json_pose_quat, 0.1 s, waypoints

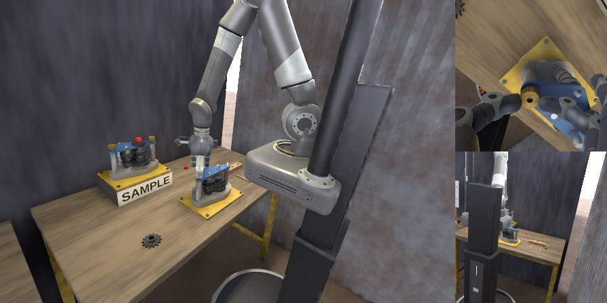R 390 122 170, 0 0 -100, 70 -71 0, 21, tips 0 -25 159, 30 94 177, 0 20 160, -30 98 175. Base. Camera -159 665 589, 56 -74 -37, -77 -63 9
{"arm": {"position": [0.390, 0.122, 0.170], "rotation": [0.000, -0.926, -0.378, 0.001], "gripper": 0.021, "thumb": [0.000, -0.025, 0.159], "index": [0.030, 0.094, 0.177], "middle": [0.000, 0.020, 0.160], "ring": [-0.030, 0.098, 0.175]}, "base": [0.000, 0.000, 0.000]}

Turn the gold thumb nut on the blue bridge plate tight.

{"arm": {"position": [0.388, 0.121, 0.170], "rotation": [0.000, -0.965, -0.262, 0.001], "gripper": 0.006, "thumb": [0.000, -0.023, 0.158], "middle": [0.000, 0.018, 0.159]}}
